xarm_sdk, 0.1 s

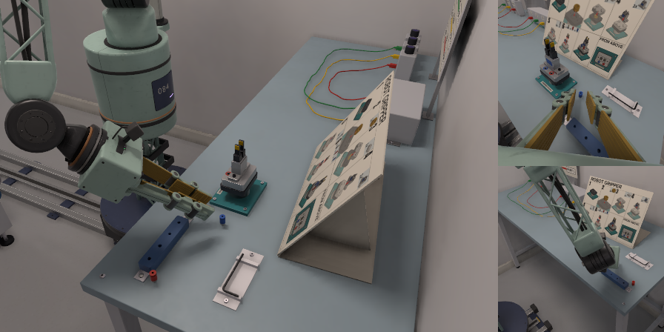R 607 -545 76, 61 45 -66, 58 -81 -1, 30. Camera 928 -1038 629, -31 73 -61, 91 41 2
arm.set_servo_cartesian([607.1, -545.3, 75.9, -179.2, -49.0, 35.2])
arm.set_gripper_position(143)

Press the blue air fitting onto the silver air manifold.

arm.set_servo_cartesian([607.7, -544.3, 71.8, -179.9, -48.2, 35.0])
